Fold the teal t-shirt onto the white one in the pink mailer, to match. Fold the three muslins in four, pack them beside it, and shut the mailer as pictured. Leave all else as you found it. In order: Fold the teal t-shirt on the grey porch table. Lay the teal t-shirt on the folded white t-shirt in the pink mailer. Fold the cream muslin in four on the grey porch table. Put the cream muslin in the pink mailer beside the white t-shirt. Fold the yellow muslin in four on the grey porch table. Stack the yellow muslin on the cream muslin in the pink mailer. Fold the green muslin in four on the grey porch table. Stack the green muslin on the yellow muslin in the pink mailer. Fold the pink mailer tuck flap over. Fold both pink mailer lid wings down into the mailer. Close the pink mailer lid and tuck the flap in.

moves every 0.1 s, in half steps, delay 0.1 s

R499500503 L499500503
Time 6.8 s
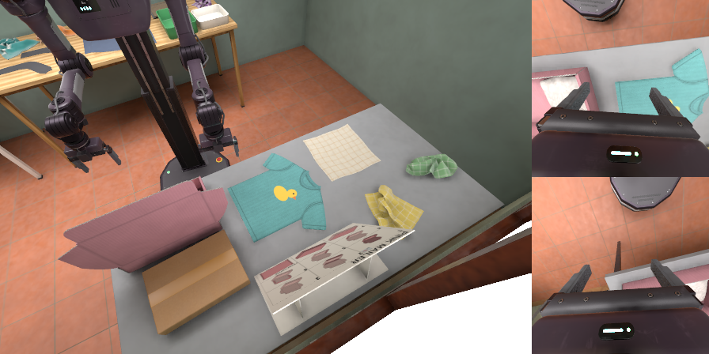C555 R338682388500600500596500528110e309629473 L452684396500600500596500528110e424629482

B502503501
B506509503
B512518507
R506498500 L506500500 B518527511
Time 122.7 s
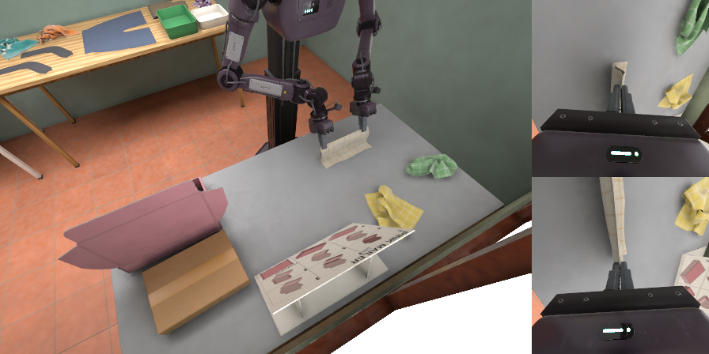C555 R557702422521589460541455421002e461643468 L604702446520590460541456420002e616639553

R485526524492500496500 L492526524492500495500
R487526522492500496500 L490526525492500496500
R487526522490500497500 L490526525492500496500
R487526522490502497500 L490526525492500495500
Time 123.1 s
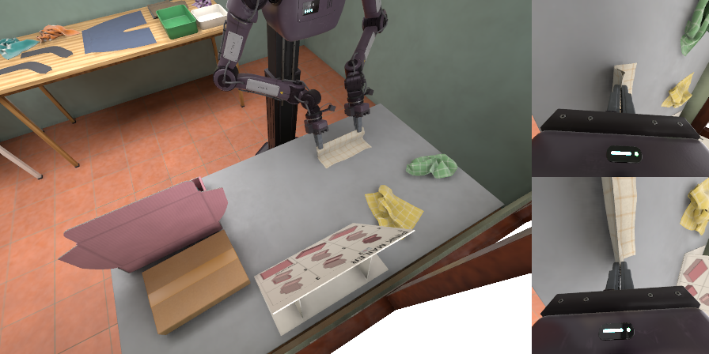C555 R554708427524586455540449424002e457641467 L601708451523586455540450423002e622636554

R487524522492500496500 L490524525492500495500
R487524524492500496500 L490524525492500495500
R484526527492500496500 L487524528492500495500
R483524530490500497500e496500508 L486524531492500495500
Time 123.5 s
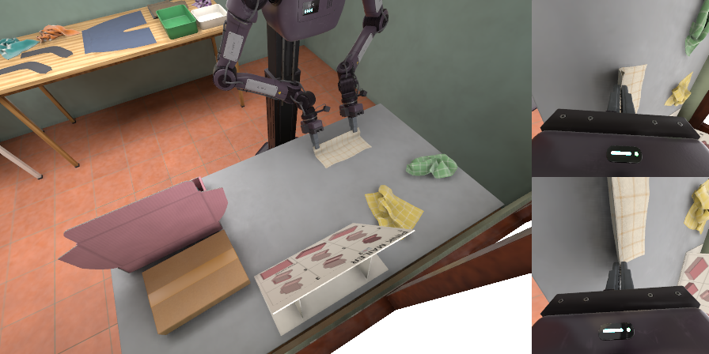C555 R552714432527582450538443427002e456641467 L599714456526582449538443427002e623635555

R484522525492502496500e498500507 L487522528492498496500
R488516519494502496500 L489518521495498498500
R491510512 L494510513497500497500
R495504504498500501500
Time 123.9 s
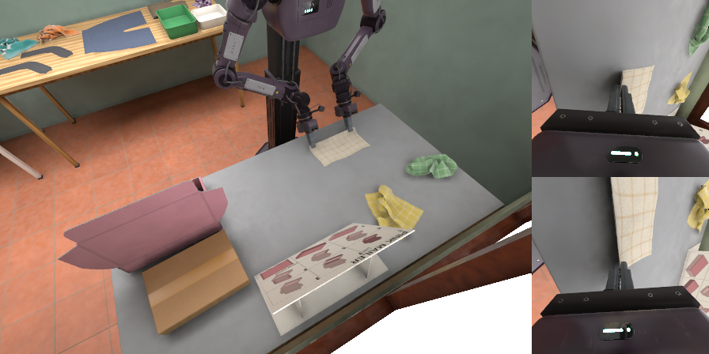C555 R549718437529579446536438430002e455640469 L596718461528579445536439430002e621635557

hold
hold
R498498501500500500512 L501498502500500500512
R498496501 L501496502
R499496503 L501496502
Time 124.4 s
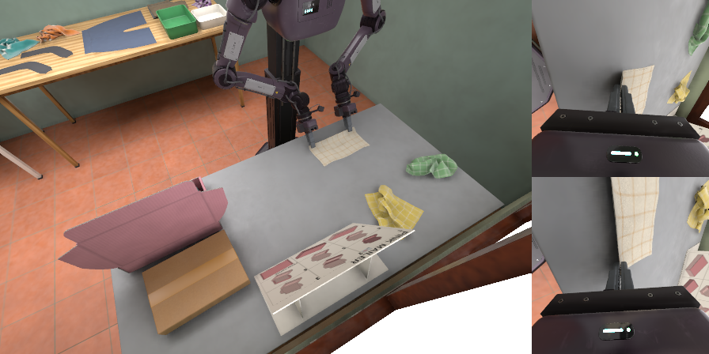C555 R549718437529578445536438430002e455640470 L596718461528579445536438430002e621635557

L501498502
R499498503 L499498503
R499498503
hold
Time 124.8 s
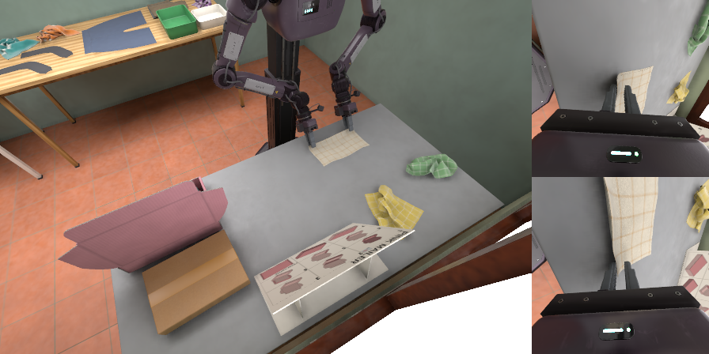C555 R548717437529578445536438430014e455640470 L596717462528579445536438430014e621635557

R499500503
hold
hold
R496494508 L495494508500500500503
R493490515500500500504 L491490516500500500504
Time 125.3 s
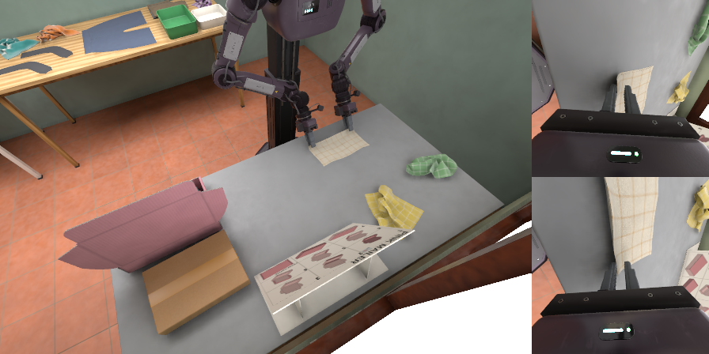C555 R548717438529579445536438430014e455640470 L596717462528579445536438430014e621635557

R489488521 L489488521
R489488521500500500506 L489488521
R492490518 L492488518
R493492515 L493492515
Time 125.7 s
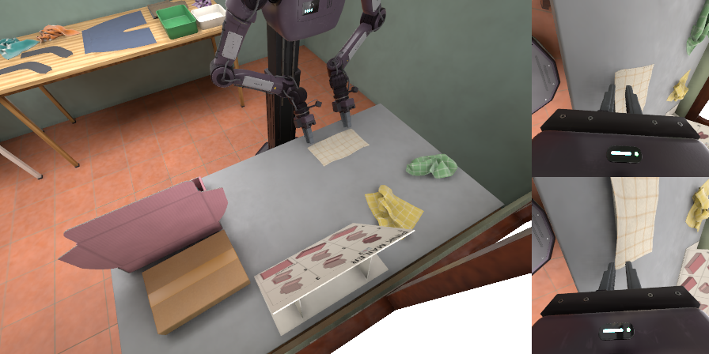C555 R546715442529579445536438430020e453640471 L594715466528579445536438430018e621634559

hold
R499498503 L499498503500500500503
L500500500
hold
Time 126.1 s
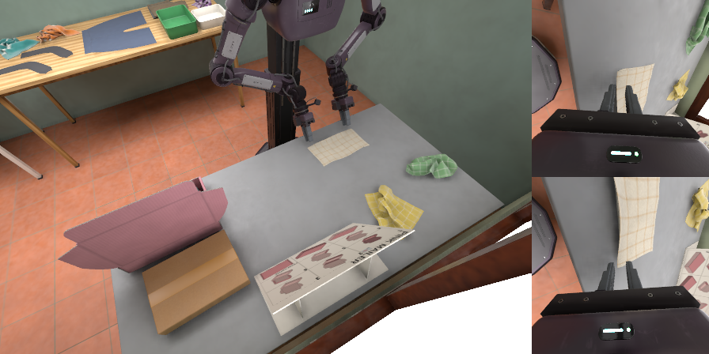C555 R545714443529579445536438430020e452639472 L593714468528579445536438430018e621633560

hold
hold
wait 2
R502488495505496507503 L500490500503494503500
R505476492511490513505e499498475 L499478498505490509505
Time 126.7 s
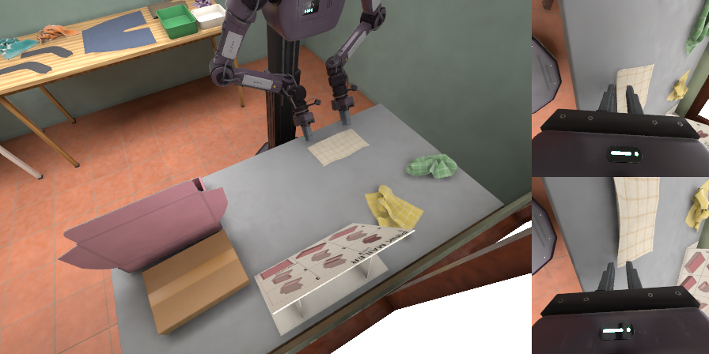C555 R545714443529579445536438430020e452639472 L593714468528579445536438430021e621633560

R509470488515486518500e499496468 L499474496505486513500
R508470486516482520508 L500472494505482515508
R510470486516482520500 L498474494505482515500
R512474485514480520500 L497478497504482516500
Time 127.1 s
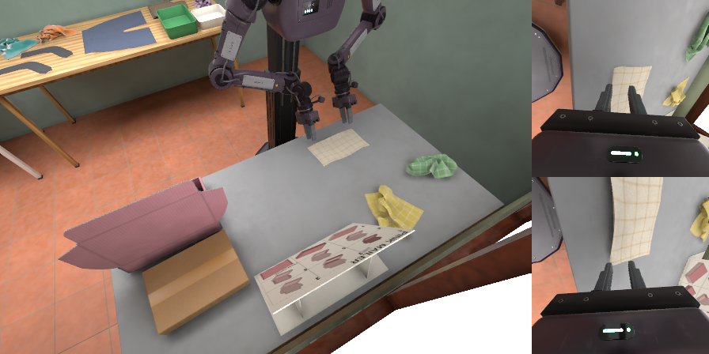C555 R547708441523587456551451429028e452639467 L593708467526583451549445432029e621633561

R512482487512480517500 L496486495502482516500
R512492487511482513503 L496492495501482515500
R515496488510480509500 L495496493500482513500
R517498489508478510500 L494500494498480513503
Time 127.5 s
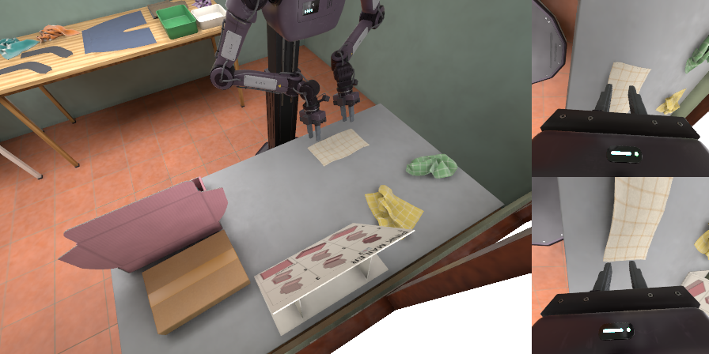C555 R550704437517593468566465434031e454640468 L592705466522587456564453439029e620633562

R519502489506476511500 L491502493498478513500
R521502488506474511500 L490500491498476513504
R524500489507472508500 L487500488497474514500
R526500490507470508503 L487500488497472514500
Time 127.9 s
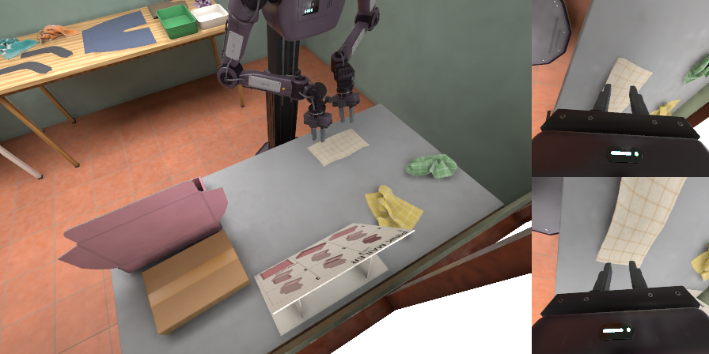C555 R554704435514596476580475446031e461644475 L591705463520589459578460452033e615635563

R529502492506468511500 L485500488497470514500
R530502489505468509504 L485500488497470514500
R531500491505466509500 L484502487497470514500
R531500493505466509500 L483502487495470515503
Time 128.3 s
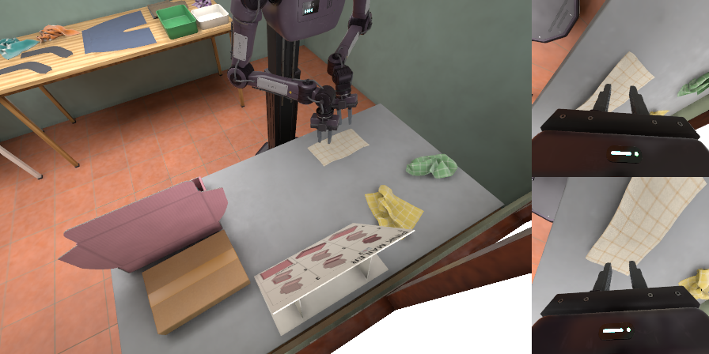C555 R561705432512598484592483466035e472647478 L588705461519590461590468472033e607639561

R533500490505466509500 L483500487495470515500
R533502492505466509500 L482500485497470514504
R532502495505466507500 L482500485497468514500
R531502493505468507503 L483500487496468512500
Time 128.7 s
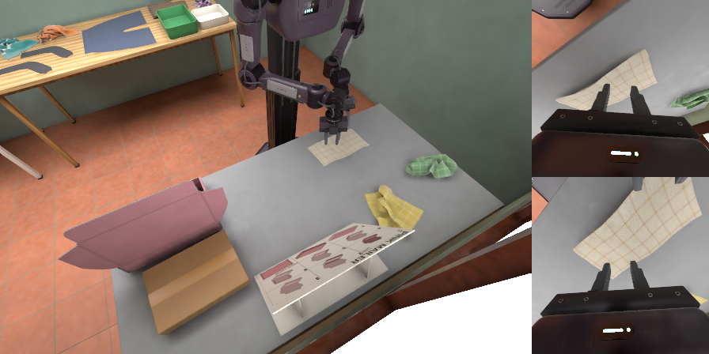C555 R568705430508599491599491491035e483648477 L584706457518591463598478495037e598642559

R530502493505468507500 L483500487496470512500
R530500495503468508504 L483500487496472512500
R528500496502472506500 L483502489495474510503
R528502496503474503500 L483502489497476510500
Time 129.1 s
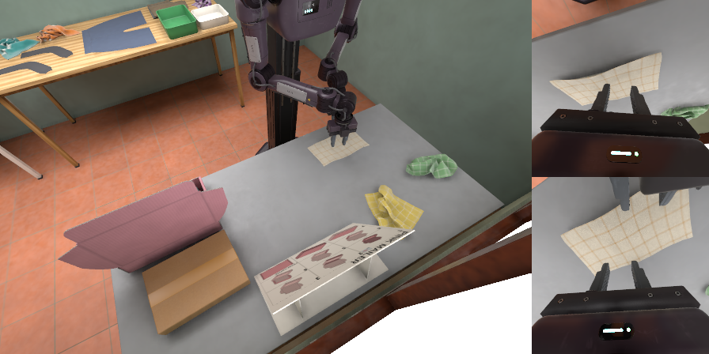C555 R575706429504600496599496516039e493648474 L580706454518592464598488519037e590644555

R525502497503474503500 L486500490497478510500
R522500496501476504500 L486500490496480508500
R520500497501480504500 L486500492498482507500
R519500499501484504503 L489498493498484507500
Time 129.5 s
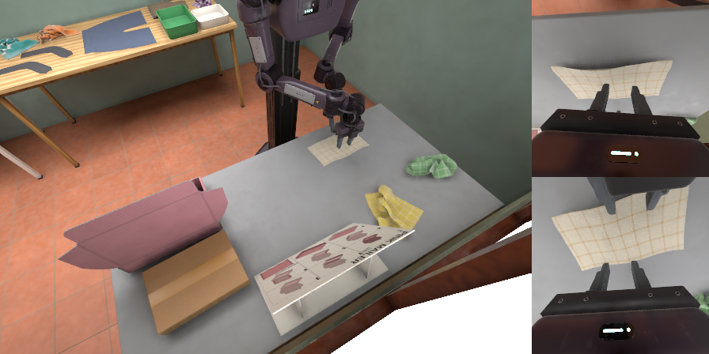C555 R581706428502600499594499535039e501647470 L577706451518592465593496536040e584645552

R513500500501486502500 L492500495498486505503
R511500500502488499500 L492500496499490503500
hold
L498500501
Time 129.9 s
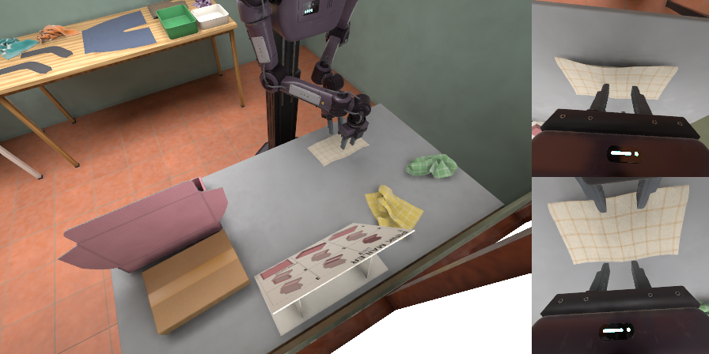C555 R584706427500600500589500546039e505646468 L575706450518592466589500545040e580645550

hold
hold
hold
hold
R499510504 L499508498495500498500
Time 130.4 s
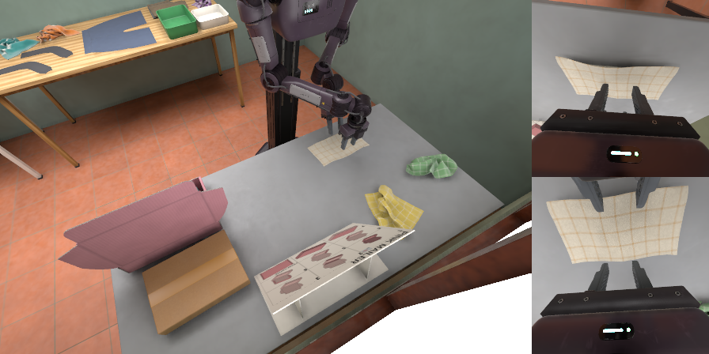C555 R585706427500600500589500546042e505646468 L575706450518592466589500546043e580645550

R500520506 L500518494490500495497
R500524506 L498522494487500494500
R500526506498500501497 L497524492485500493500
R500528506 L500526494487500494500
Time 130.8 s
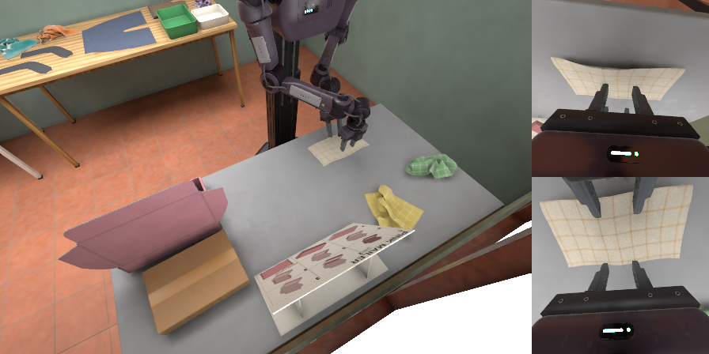C555 R585711428500600500589500546042e505646467 L575710448521589459589500546043e579645552

R499526504 L500524494492500496500
R499524503 L499520496
R501520502 L497518499
R501518502 L499518498
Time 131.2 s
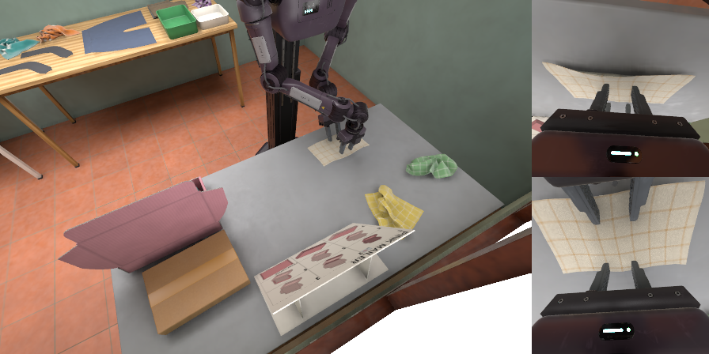C555 R585717429500600500589500546039e505645466 L575716447523586455589500546040e579645552

R499518503 L499518498
R498516501 L500514500
R498510501 L500510500
R501504502
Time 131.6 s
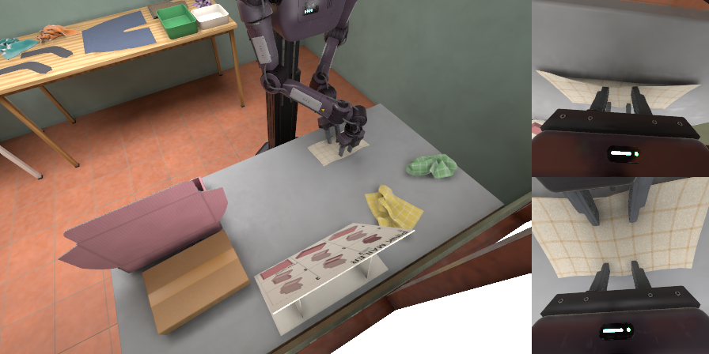C555 R585720429500600499589500546039e505645465 L575719446523586455589500546040e579645551

hold
hold
R499504503 L499504503500500500500
hold
R498506501
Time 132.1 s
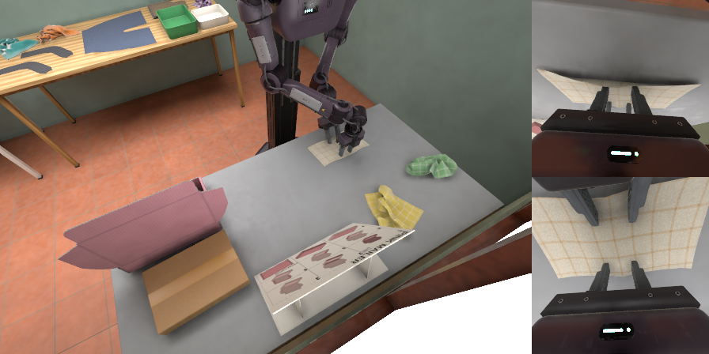C555 R585720429500600499589500546039e505645465 L575719446524586454589500546040e579645551

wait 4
R499506503500500500495 L498504501500500500494
hold
R498506501500500500495
hold
L499504503
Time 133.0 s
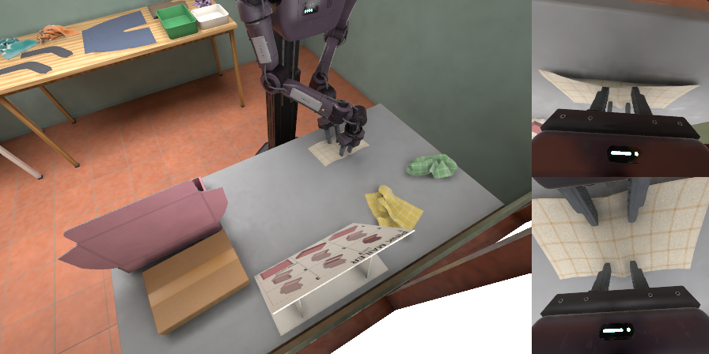C555 R585720429500600499589500546034e505645465 L575719446524585454589500546035e579645551

hold
R498506501500500500494 L499504503503502501495
hold
L499504503500500500500
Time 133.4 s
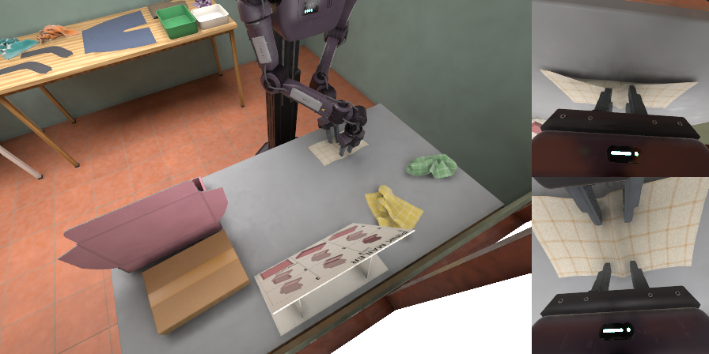C555 R585720429500600499589500546034e505645465 L575719446523586454589500546029e579645551

hold
hold
hold
R496506501503500501495 L499504503503500501494
